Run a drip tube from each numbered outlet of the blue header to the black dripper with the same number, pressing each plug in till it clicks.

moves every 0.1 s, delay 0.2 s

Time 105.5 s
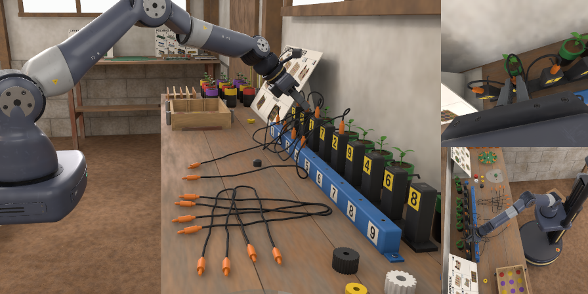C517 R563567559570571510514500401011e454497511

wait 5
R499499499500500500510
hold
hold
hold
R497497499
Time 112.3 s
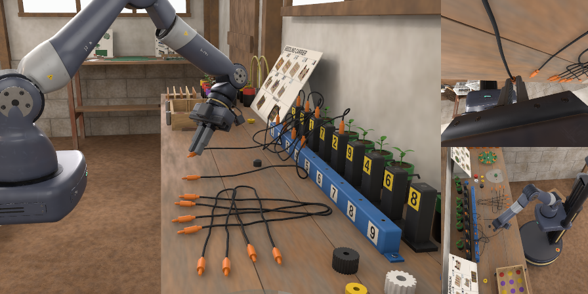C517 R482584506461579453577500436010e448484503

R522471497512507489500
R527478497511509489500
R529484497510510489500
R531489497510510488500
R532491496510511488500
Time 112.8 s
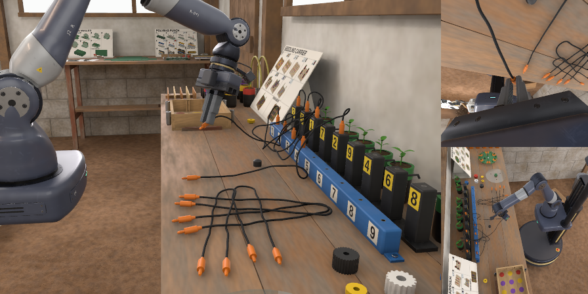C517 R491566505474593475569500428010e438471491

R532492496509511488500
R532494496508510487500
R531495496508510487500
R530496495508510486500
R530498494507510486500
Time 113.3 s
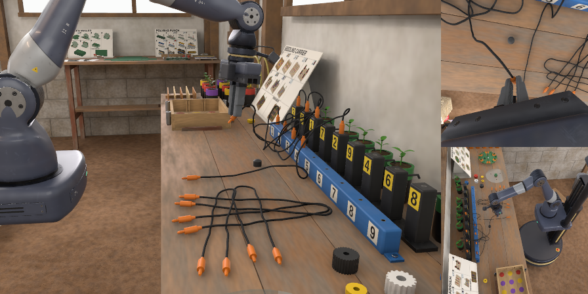C517 R509561504493600495553500415010e439470485

R529500494506510486500
R529502493506509485500
R527504493506509484500
R527506493505509484500
R526507492505508484500
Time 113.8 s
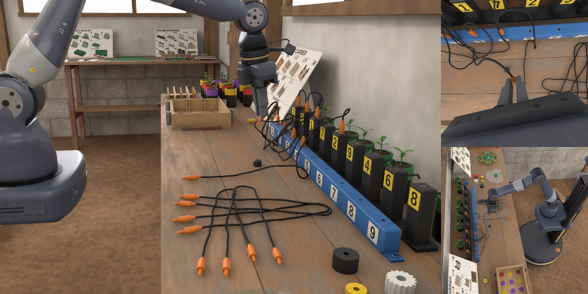C517 R526561501519598508537500407010e439470481

R525509492504508484500
R526509491504508484500
R527511491503508484500
R528516491503507483500
R527519494502505484500
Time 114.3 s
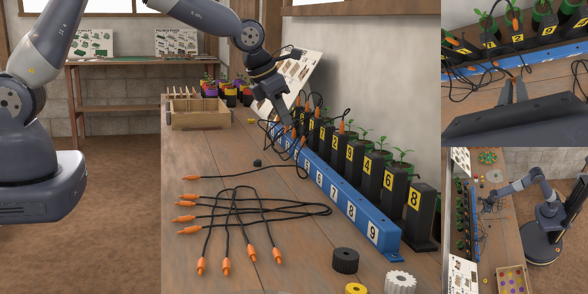C517 R541565497548587511521500402010e441471479

R523520495502502488500
R516517497501500491500
R510512498500500494500
R505507499
R501502499501500499500
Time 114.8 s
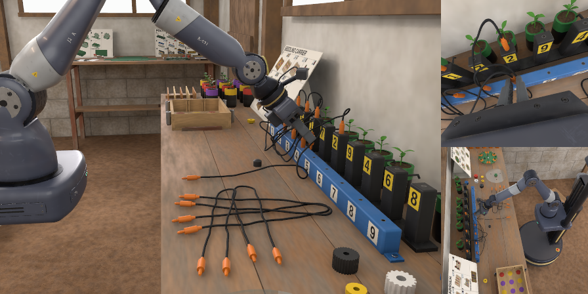C517 R555574494568572510514500401010e450478479

R499500499
hold
hold
hold
hold
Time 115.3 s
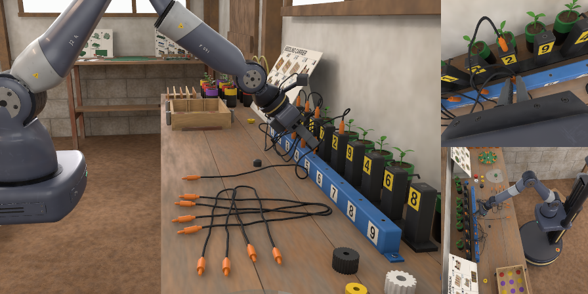C517 R556576494570570510514500401010e452480479

hold
R499502500
R499505500
R499506500
R499505499
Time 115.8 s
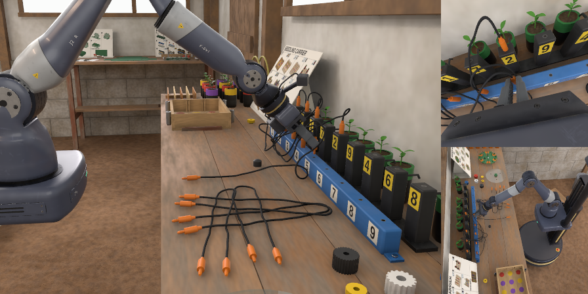C517 R556577494570571510514500401010e452480479

R499506499
R498508499
R498510499
R498513500
R498515500
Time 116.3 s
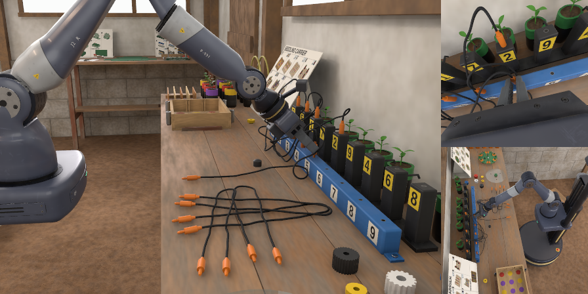C517 R556580494571570510514500401010e453481479

R497517499
R498506500
R499499500
R499497500
hold
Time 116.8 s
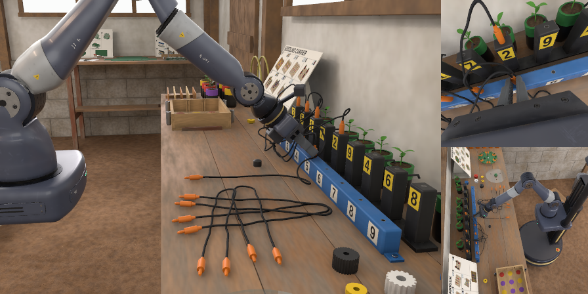C517 R556582494572569510514500401010e454483479

hold
hold
hold
hold
hold
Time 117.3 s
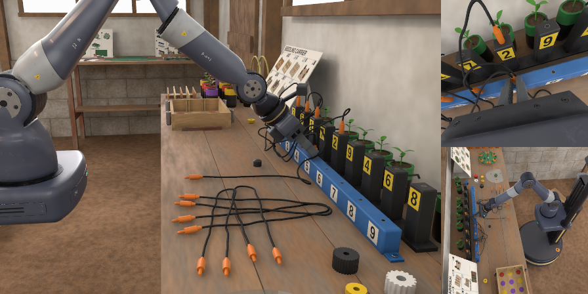C517 R556582494570571510514500401010e454482479

hold
hold
hold
hold
hold
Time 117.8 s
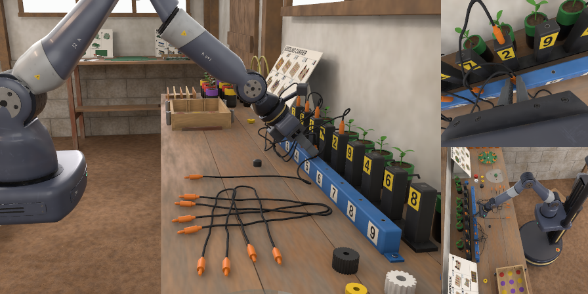C517 R556582494570571510514500401010e454482479

hold
hold
hold
hold
hold
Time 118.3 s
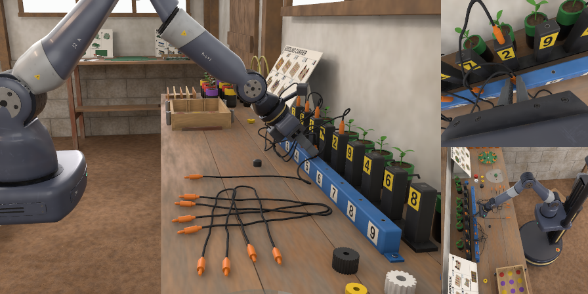C517 R556582494570571510514500401010e454482479

hold
hold
hold
hold
hold
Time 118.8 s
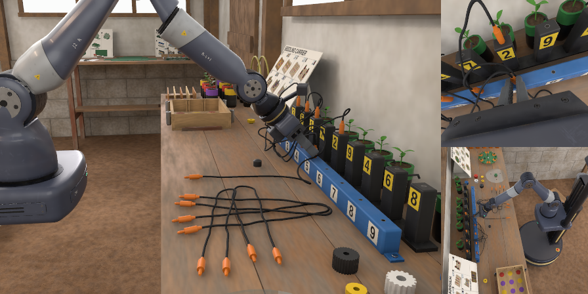C517 R556582494570571510514500401010e454482479

R499499500500500500500
hold
hold
hold
hold
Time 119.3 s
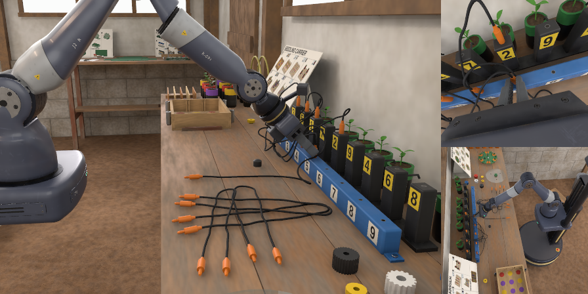C517 R556582494570571510514500401010e454482479

hold
hold
hold
R499499500500500500511
hold
hold
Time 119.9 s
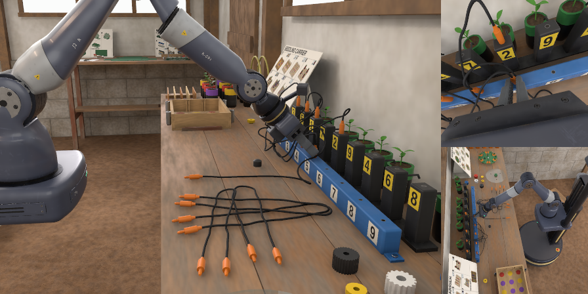C517 R556582494570571510514500401010e454482479

R499500499
R497497499
R488488498500500499500
R480479495500499500500
R477478489499497504500
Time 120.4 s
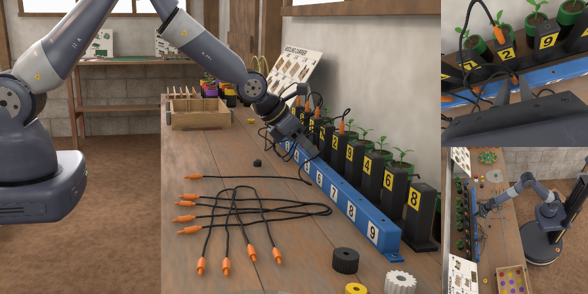C517 R556581494570571510514500401021e454482479

R479481484499494507500
R483486480498491510500
R487490477498488512500
R490492474497486513500
R490493473496486514500
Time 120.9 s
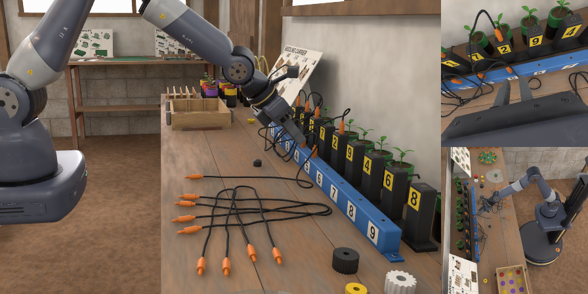C517 R546572487562577514522500402021e444473474

R490494473494487514500
R490494473494487513500
R490494473493487513500
R490494473493487512500
R490496473492487512500
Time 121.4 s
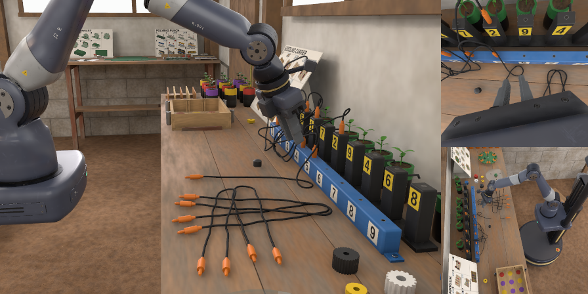C517 R540568473537591519546500411021e445474466

R490496473491487511500
R490497474491487511500
R491498474491487511500
R491500474490487510500
R490501474489487509500
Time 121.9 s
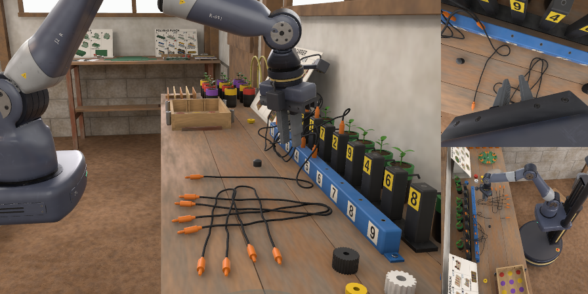C517 R535566459512599510567500426021e450478462

R490503473489487509500
R491504473489487508500
R491505474488487508500
R490506474487487507500
R491509474487487507500
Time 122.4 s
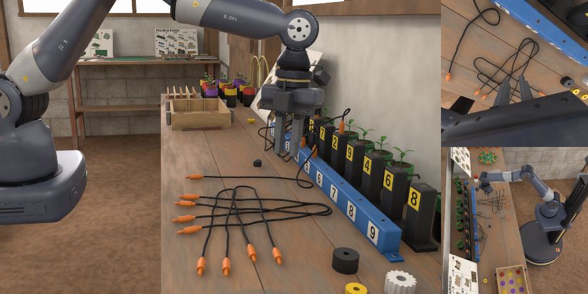C517 R531568444494599491583500444021e455483460

R491511473487487506500
R491513473487487505500
R491513474487487504500
R491515475486487504500
R491516475486487503500
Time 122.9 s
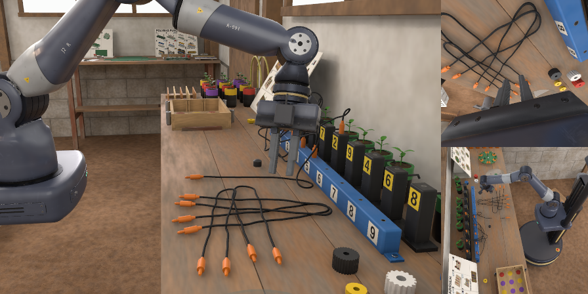C517 R526573430488593466594500467021e457485460

R491516474486487502500
R491515474486487501500
R491514477487488501500
R492513480488489501500
R495509485491492500500
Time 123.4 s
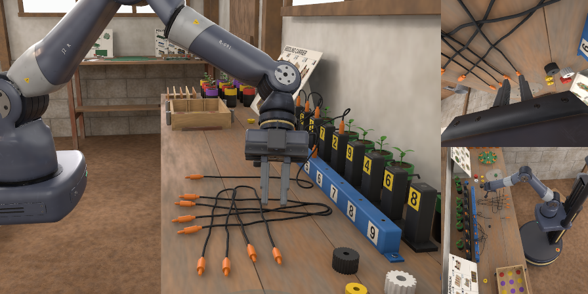C517 R522582416494580441600500490021e457486460

R497505491495495500500
R498502496498498500500
R498501499499499500500
hold
hold
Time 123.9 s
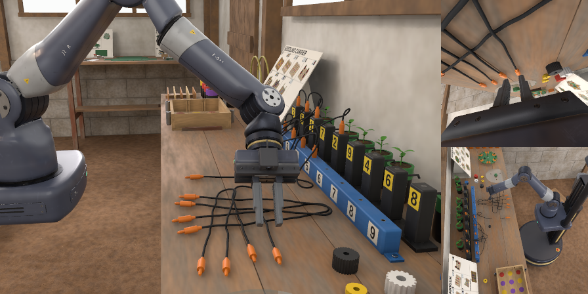C517 R520587409502571430600500503021e458487459

hold
R501501492
R503505485500499499500
R504509480500498499500
R504511480500497500500
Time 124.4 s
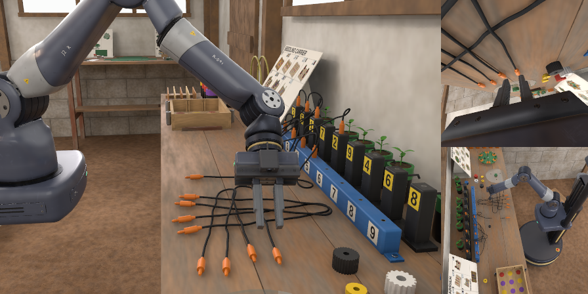C517 R520587406503571430600500504021e458487458

R503511487
R501509494
R499508499
R499507500
R499505500
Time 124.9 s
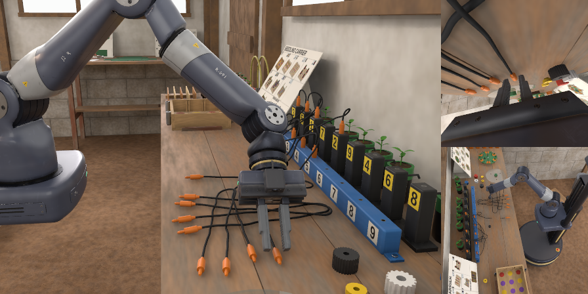C517 R522593399505571430600500507021e461492454

R499502500
hold
hold
R499502500500500500479
hold
hold
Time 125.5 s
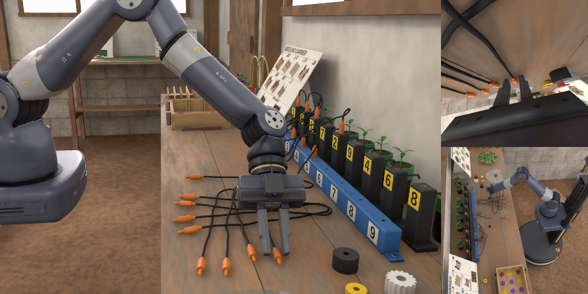C517 R522595400505571430600500507021e461493453

hold
hold
hold
R498487500505500501500
R498473500509501501500
R502468502512505500500
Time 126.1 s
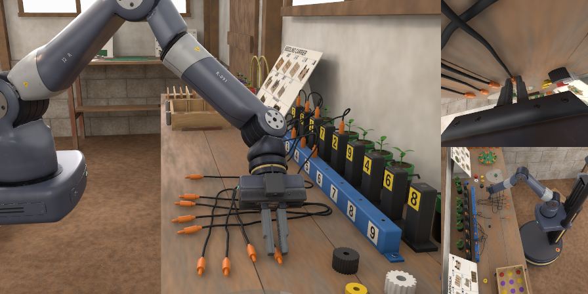C517 R522595400505571430600500507011e462493454

R506474505514509500500
R508483508514512500500
R509490509513513499500
R510494509512513499500
R510495509512513498500
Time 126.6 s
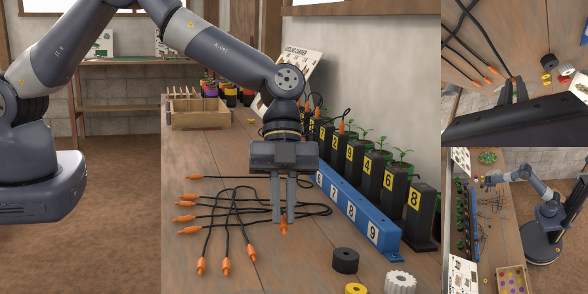C517 R525582402497586449600500493011e457488451

R510495510512514497500
R509494510512514497500
R509494510512513496500
R510495509512514495500
R510495509511514495500
